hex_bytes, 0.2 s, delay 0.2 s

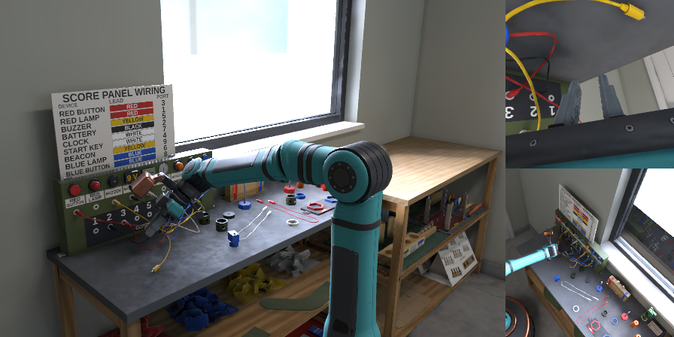R -306 560 1244, -67 72 -21, 31 0 -95, 25. Camera 1508, 0 28 96, 100 -1 0

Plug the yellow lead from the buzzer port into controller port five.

87189D81B6C17946E2C6C
